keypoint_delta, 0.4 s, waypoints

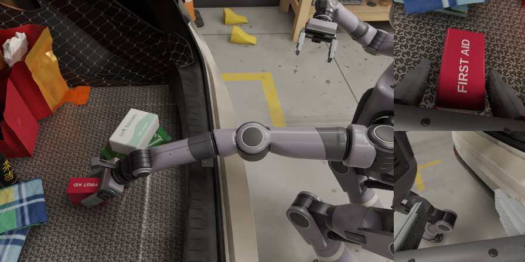R 392 656 950, -31 37 -87, -95 -6 31, 94. L -301 836 538, -77 64 2, 2 -1 100, 78. Camera 886, 0 74 68, 100 0 0

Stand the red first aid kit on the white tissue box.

L499501500500499465501499534
